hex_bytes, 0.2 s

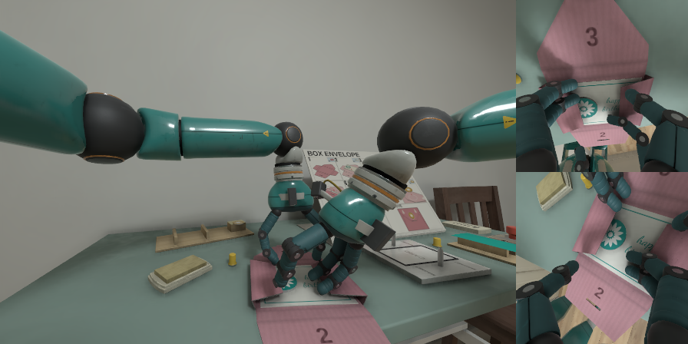R 64 155 263, -52 83 20, 76 35 54, 66, tips 0 -42 142, 12 41 143, -12 41 143. L 72 164 356, 6 99 -11, 100 -7 -5, 65, tips 0 41 141, 12 -41 142, -12 -40 141. Base. Head 9 0. Camera 190, 0 0 100, 100 0 0

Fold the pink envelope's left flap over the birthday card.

8008008008008008007638008008008008008008008008007FC7E086B90F80080F7C38008008008008008008007ED80C800800800800800
